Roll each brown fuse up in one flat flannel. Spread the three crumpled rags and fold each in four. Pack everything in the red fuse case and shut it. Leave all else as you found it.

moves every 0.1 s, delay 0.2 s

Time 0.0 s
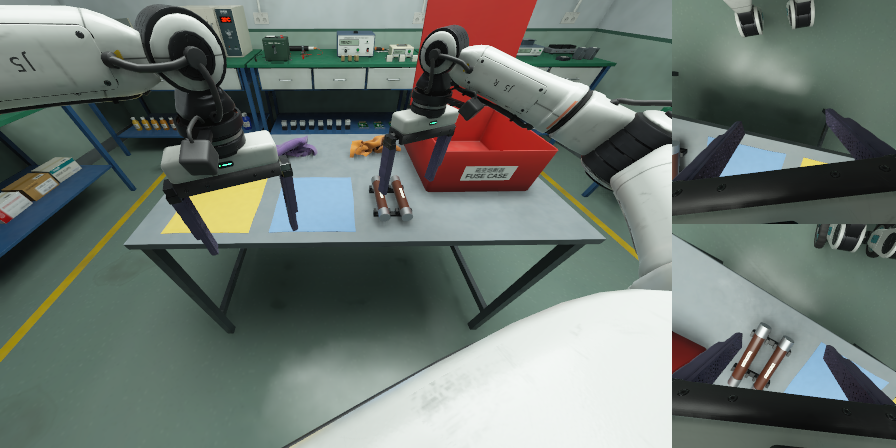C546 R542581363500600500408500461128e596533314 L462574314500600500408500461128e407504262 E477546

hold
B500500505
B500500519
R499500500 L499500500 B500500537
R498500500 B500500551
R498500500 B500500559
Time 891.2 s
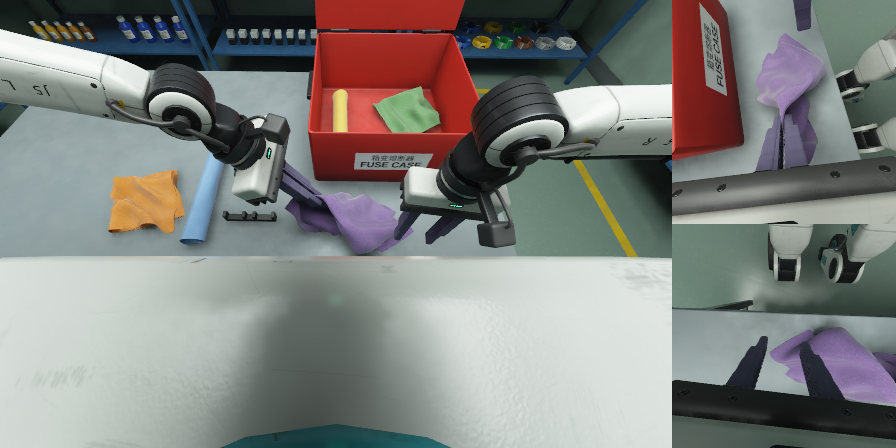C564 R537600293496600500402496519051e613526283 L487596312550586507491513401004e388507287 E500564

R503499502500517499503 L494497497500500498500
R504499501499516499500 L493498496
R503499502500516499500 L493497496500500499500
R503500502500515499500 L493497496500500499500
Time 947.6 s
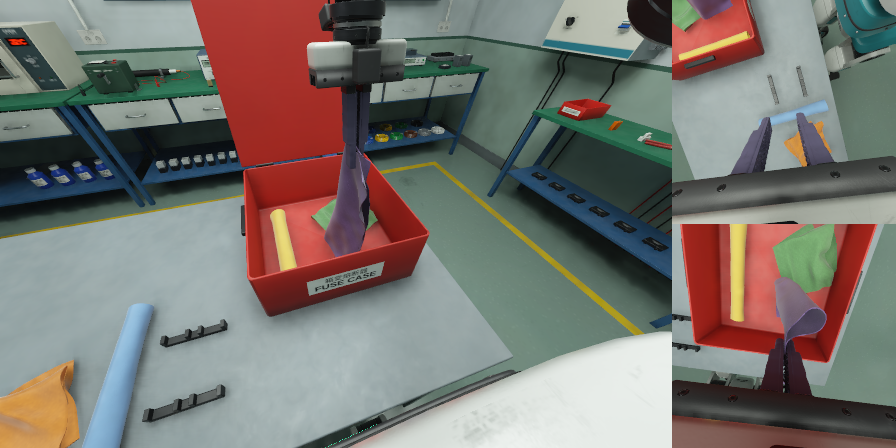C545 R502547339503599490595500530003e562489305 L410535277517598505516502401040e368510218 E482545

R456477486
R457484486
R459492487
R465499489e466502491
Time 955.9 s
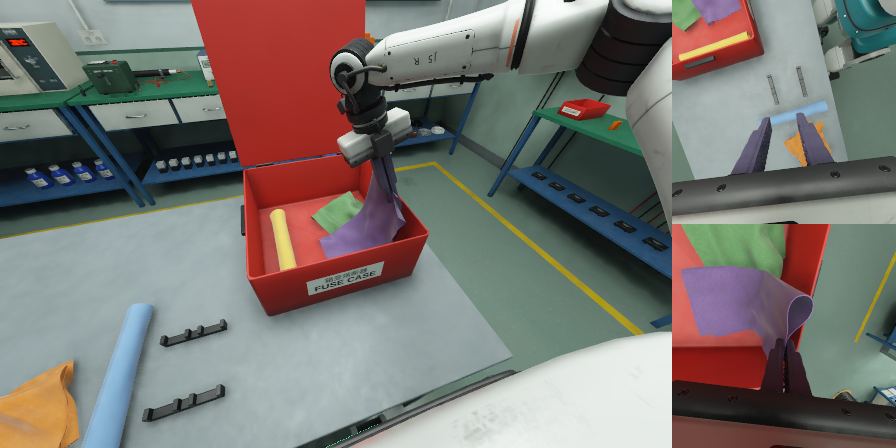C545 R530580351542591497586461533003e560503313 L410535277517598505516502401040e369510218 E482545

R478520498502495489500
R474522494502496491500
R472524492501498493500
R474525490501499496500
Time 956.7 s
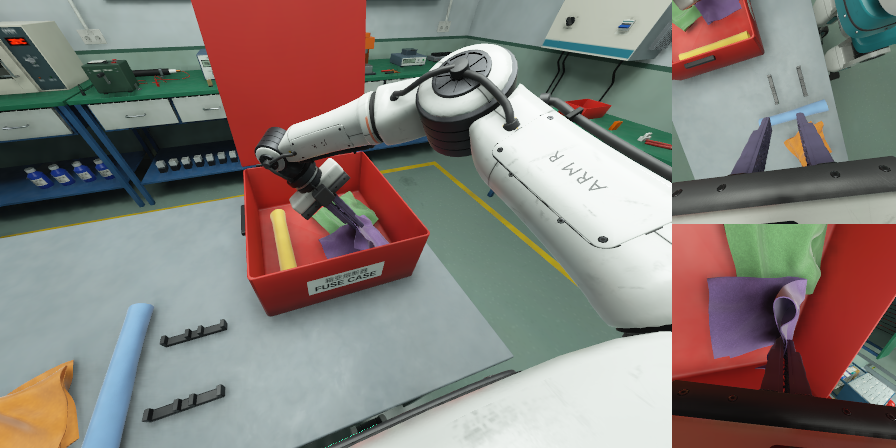C545 R510601346563578503571441539003e528520313 L410535277517598505516502401040e369510218 E482545

R497505498
hold
hold
hold
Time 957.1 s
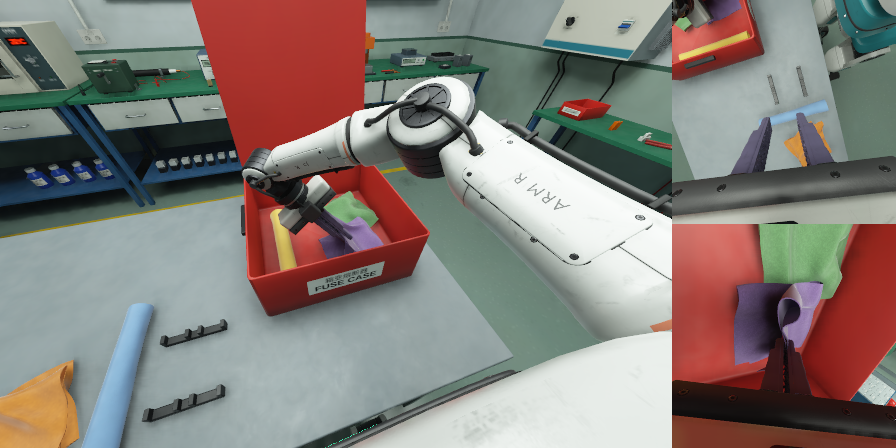C545 R506606344563578503571441538003e525523312 L410535277517598505516502401040e368510218 E482545

hold
hold
R494508498
R489517496
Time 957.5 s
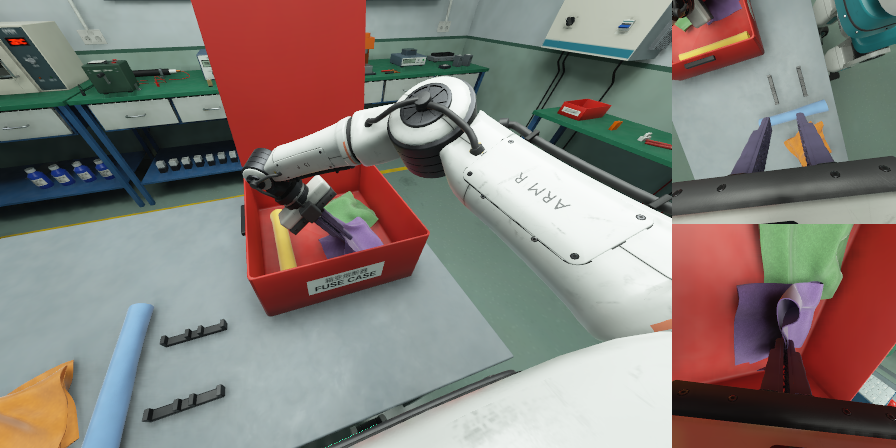C545 R506606344563578503571441538003e525523312 L410535277517598505516502401040e369510218 E482545

R488520495
R490518496
R493514497
R496510498
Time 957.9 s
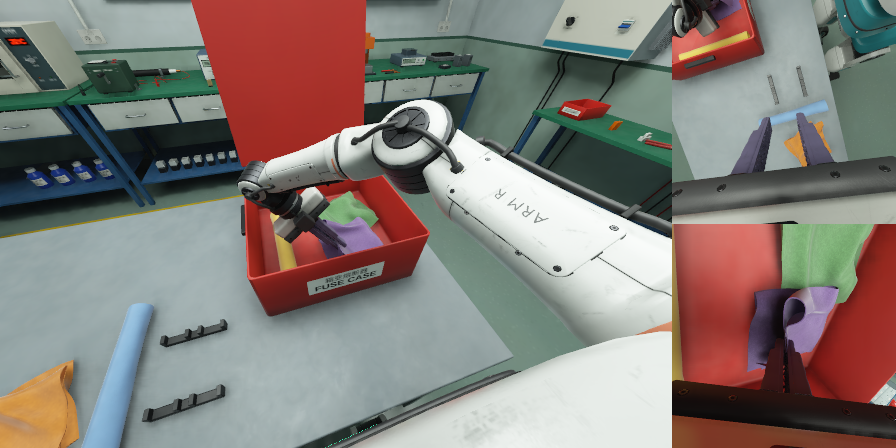C545 R501613343563578503571441538003e520530310 L410535277517598505516502401040e369510218 E482545

R498505499
R499502499
hold
hold
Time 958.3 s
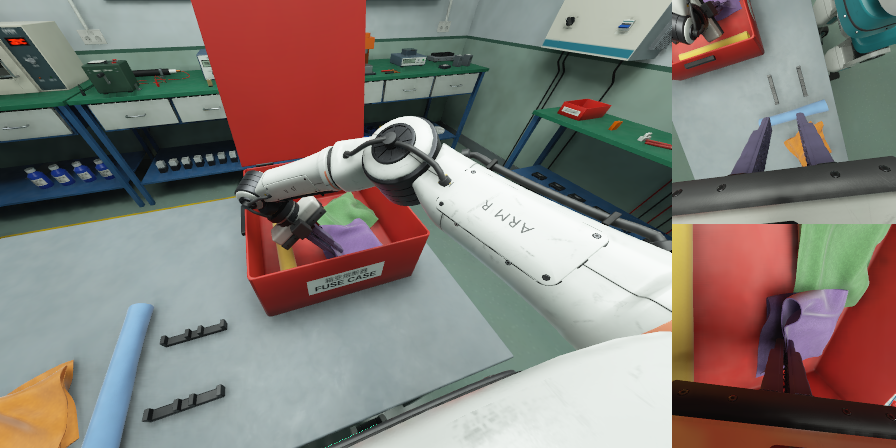C545 R500616342563578503571441538003e519532310 L410535277517598505516502401040e369510218 E482545

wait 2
R501499501500500500510
R501497501500500500525
R503496502500500501500
R504496502499500502500
R500497500499500503500
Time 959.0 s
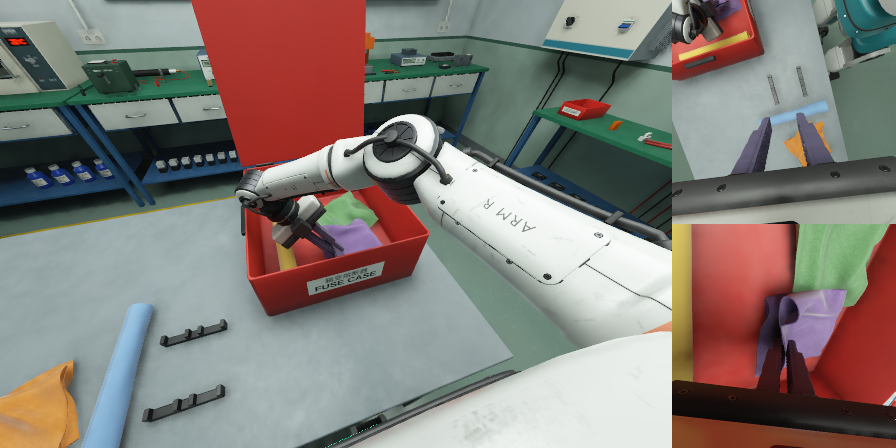C545 R501615342562578503571441538028e520531310 L410535277517598505516502401040e369510218 E482545

R494498497499500504500
R489498496498499507500
R487499494498499510500
R487498493498499513500
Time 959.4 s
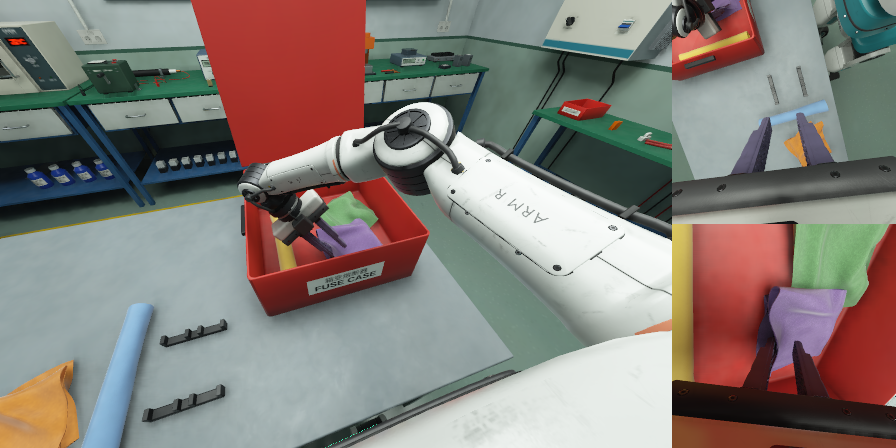C545 R499614342557582502575447540028e523528312 L410535277517598505516502401040e369510218 E482545

R488496494498499514500
R489493495498499513500e522482505
R490488495498499513500e524483505
R494479497498499514500e532480505
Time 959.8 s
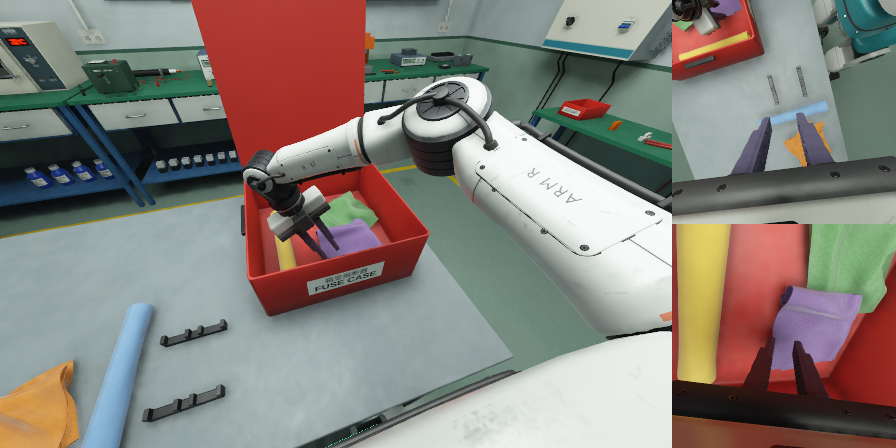C545 R493612339539592501583464543028e532521315 L410535277517598505516502401040e368510218 E482545

R499470500499500515500
R504462502499500514500
R506460502499499513500
R505475501500499508500
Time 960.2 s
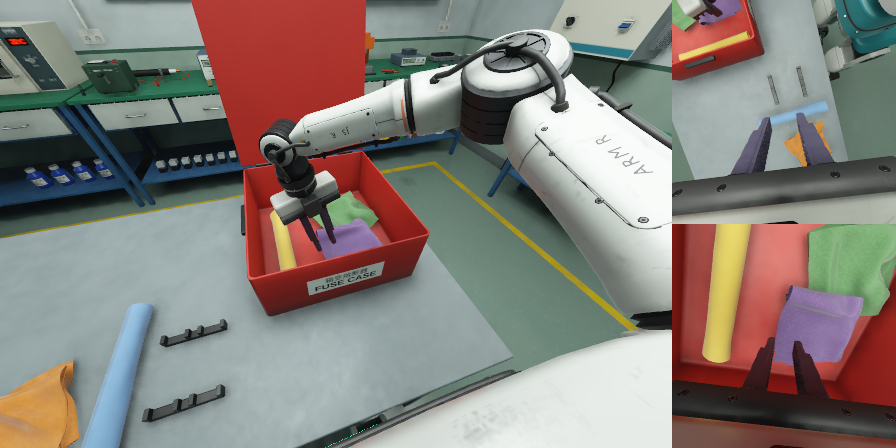C545 R492600339518598500588483544028e548511316 L410535277517598505516502401040e368510218 E482545

R502492500500500503500
hold
hold
hold
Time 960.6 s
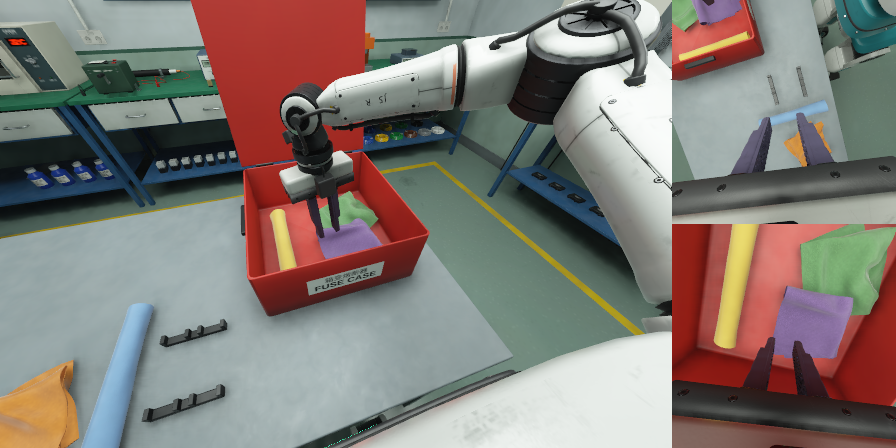C545 R493593339510599500589491544028e556508315 L410535277517598505516502401040e369510218 E482545

hold
R503488500500501501500 L495509497500499501503
R506475501500502502500 L490518495499497501505
R508465501500502503500 L486523493499496501500
R509462500500502504500 L484525492499495502508
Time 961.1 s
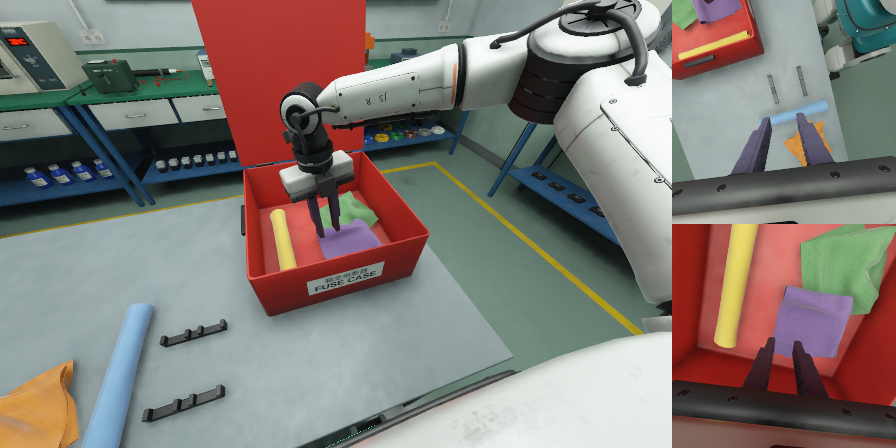C545 R494589339510600500590491543028e558506314 L408537276516599505518502402040e367512216 E482545

R510462501500502504500 L483528491498495502500
R511463501500502503500 L483530491498495502500
R512469501500503503500 L481532491498495503500
R514476501499503503500 L480533490499494503505
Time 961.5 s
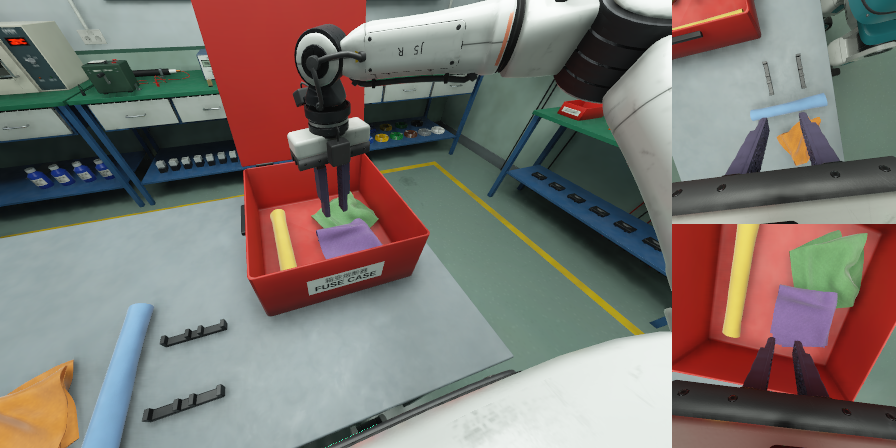C545 R498573339504600500591496541028e567500311 L401549272513599504525500403048e365519209 E482545

R519484502499502503500 L480533490499494503500
R523489504499502503500e525498493 L480533489498494503503
R531491505499502503500e529500491 L480534490498494503500
R538492506499502503500e534504490 L480534490499495503500
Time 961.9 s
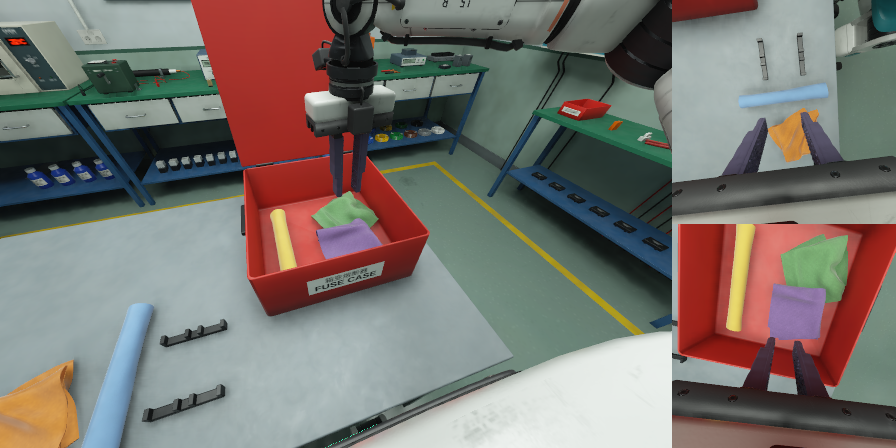C545 R506563340499600500593501537028e576498308 L392564268509600503533500406056e364526199 E482545

R544493508499502502500e536507488 L481532490499495503500
R548494508499502502500e536509486 L481531490499494502505
R550495508498502502500e535511485 L482530491499494502500
R551494509498501502500e532512484 L483527492500495503500
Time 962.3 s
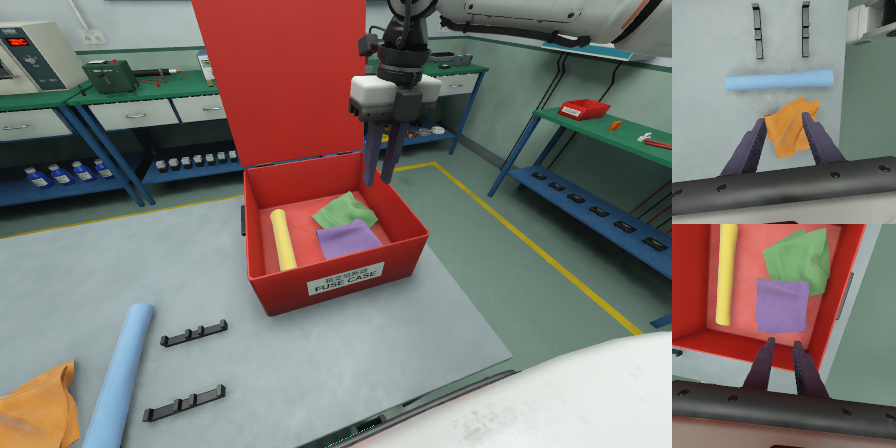C545 R523560343494600499594506534028e592501303 L384579264505600501541499409061e365531191 E482545

R551495510499501502500e529512484 L485525492500496503500
R549496509499502502500 L487523493499496502505
R545497508499502501500 L489519495499497502500
R541497507499501501500 L491515495500498501500
